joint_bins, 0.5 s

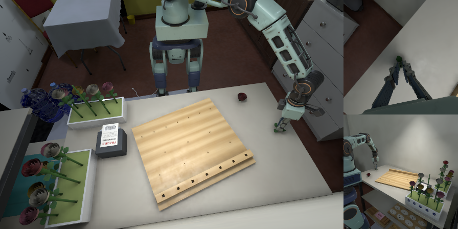R joints -39 78 5 47 -1 46 -23, 551 483 819, 8 16 -98, 89 -45 0, 14. Torso joints 450. Base. Camera 904 -18 1524, -53 -3 -85, 2 100 -5

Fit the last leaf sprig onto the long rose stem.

138 92 129 177 128 115 125 22 128 128 128 128
